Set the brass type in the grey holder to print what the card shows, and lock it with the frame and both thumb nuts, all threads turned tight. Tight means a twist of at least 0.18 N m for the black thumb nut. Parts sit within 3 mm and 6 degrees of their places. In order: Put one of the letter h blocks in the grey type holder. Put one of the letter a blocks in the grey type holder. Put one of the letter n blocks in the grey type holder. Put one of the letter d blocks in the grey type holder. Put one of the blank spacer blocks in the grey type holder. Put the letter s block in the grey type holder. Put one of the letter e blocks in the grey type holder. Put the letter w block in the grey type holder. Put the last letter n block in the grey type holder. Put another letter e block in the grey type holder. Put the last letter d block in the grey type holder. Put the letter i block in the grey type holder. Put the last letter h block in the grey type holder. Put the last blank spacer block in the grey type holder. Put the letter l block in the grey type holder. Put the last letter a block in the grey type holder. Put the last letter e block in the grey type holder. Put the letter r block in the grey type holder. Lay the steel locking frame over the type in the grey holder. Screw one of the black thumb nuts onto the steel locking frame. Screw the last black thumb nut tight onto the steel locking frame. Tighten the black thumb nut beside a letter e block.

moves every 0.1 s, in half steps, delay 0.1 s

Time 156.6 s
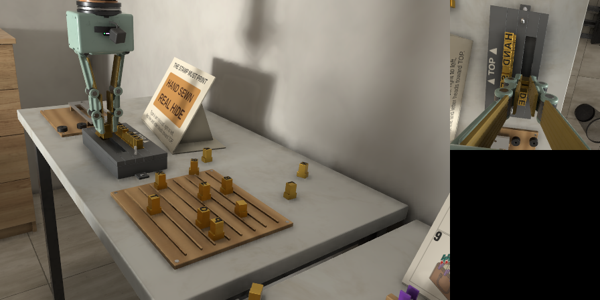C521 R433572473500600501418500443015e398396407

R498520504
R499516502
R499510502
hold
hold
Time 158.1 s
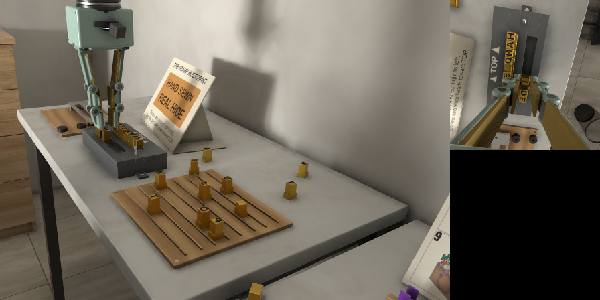C521 R434568474501600501419501441020e398395406

R584488487497460501500
R610498483499448502500
R623502478500440500500
R628502477501438498500
R630504478501438498500
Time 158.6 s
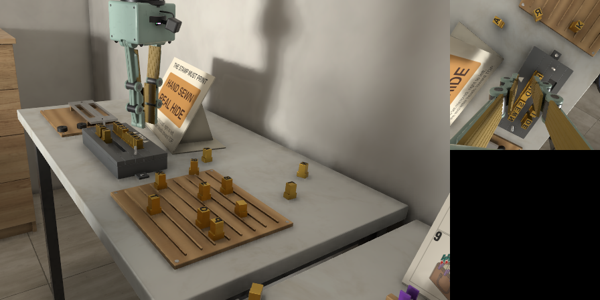C521 R460566469499600500453500412028e410397401

R630504476501436498500
R630504478501436498500
R630504478500438496500
R630504478500438496500
R630502478502438496500
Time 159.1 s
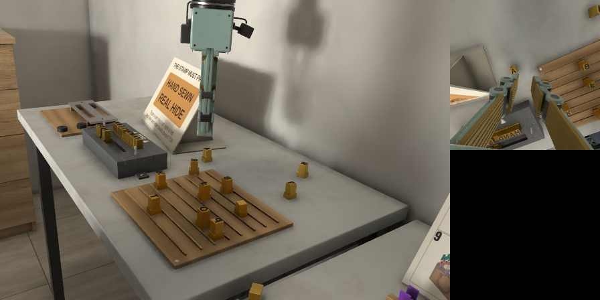C521 R495566463498600500511500401028e431409395

R631506479502438496500
R630506478502438495500
R627506479502440495500
R615506481502446495500
R599510484502452495500
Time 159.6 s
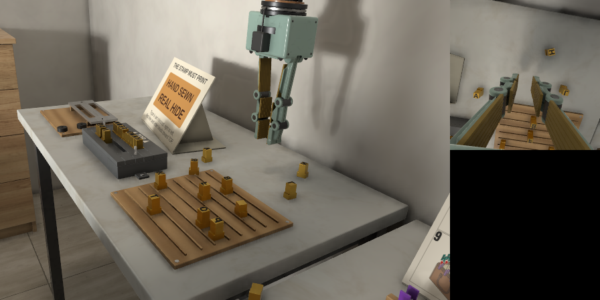C521 R529567457498600500563501423028e449426390

R577514488501462494500
R560518492501472494500
R537522496500482496500
R518520499502492496500
R505512502502498496500
